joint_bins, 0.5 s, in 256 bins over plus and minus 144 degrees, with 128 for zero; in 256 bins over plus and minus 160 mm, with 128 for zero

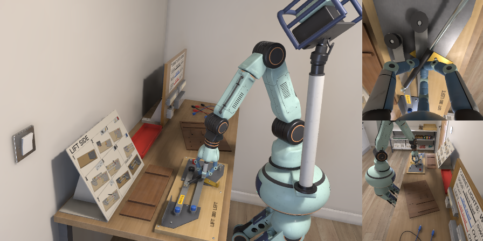R joints -34 15 127 -20 29 -98, 319 202 57, 10 -3 -99, -85 51 -10, 7, tips 0 -16 145, 6 8 142, -5 8 143. Torso joints 268. Base. Camera 247 1396 784, 15 -91 -38, -98 -20 9

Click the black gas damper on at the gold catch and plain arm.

128 130 128 127 127 129 40 128 130 127 126 127 126 130 127 126 128 128 128 128
